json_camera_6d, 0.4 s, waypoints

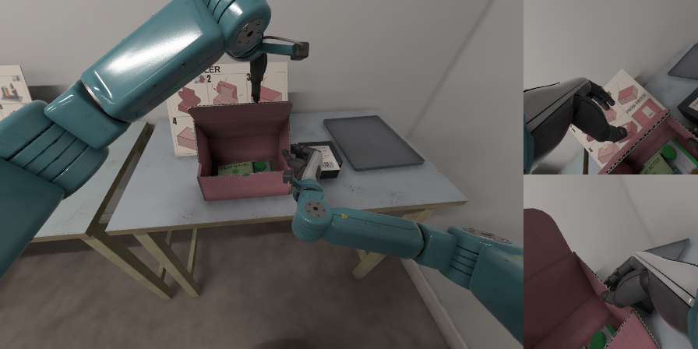R 76 -66 552, -52 -46 72, 82 -50 28, 3, tips 14 36 124, 21 54 127, 4 52 126. L -10 -199 452, 1 45 90, -4 89 -44, 50, tips 15 -14 125, 21 -79 125, 4 -79 125. Base. Head -6 46. Camera 491, 0 -70 -72
{"right": {"position": [0.076, -0.066, 0.552], "rotation": [-0.231, -0.731, -0.642, 0.820, -0.502, 0.276], "gripper": 0.003, "thumb": [0.014, 0.036, 0.124], "index": [0.021, 0.054, 0.127], "middle": [0.004, 0.052, 0.126]}, "left": {"position": [-0.010, -0.199, 0.452], "rotation": [0.999, 0.033, -0.031, -0.043, 0.895, -0.445], "gripper": 0.050, "thumb": [0.015, -0.014, 0.125], "index": [0.021, -0.079, 0.125], "middle": [0.004, -0.079, 0.125]}, "base": [0.000, 0.000, 0.000], "head": [-0.101, 0.799]}

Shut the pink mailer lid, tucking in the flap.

{"right": {"position": [0.075, -0.063, 0.556], "rotation": [-0.241, -0.737, -0.632, 0.811, -0.510, 0.286], "gripper": 0.000, "thumb": [0.014, 0.046, 0.121], "index": [0.020, 0.042, 0.122], "middle": [0.004, 0.051, 0.125]}, "left": {"position": [-0.008, -0.198, 0.452], "rotation": [0.999, 0.029, -0.034, -0.041, 0.897, -0.440], "gripper": 0.050, "thumb": [0.015, -0.014, 0.125], "index": [0.021, -0.079, 0.125], "middle": [0.004, -0.079, 0.125]}, "base": [0.000, 0.000, 0.000], "head": [-0.100, 0.799]}
